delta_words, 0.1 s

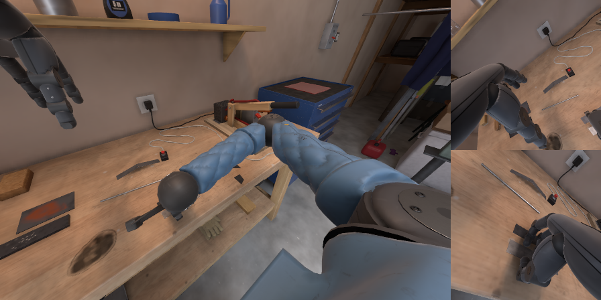R -153 420 258, 0 100 0, -50 -1 86, 10, tips 17 27 107, 25 63 109, 6 44 74, -13 40 67. L -256 92 236, 0 100 0, 63 0 -78, 96, tips 17 13 122, 29 -106 123, 6 -107 125, -18 -107 121. Camera 1299, 0 60 80, 100 0 0

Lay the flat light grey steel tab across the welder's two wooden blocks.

R right 1 up 1 tipright 1 close 1t500501500i500499499m500500499r500500499 L right 0
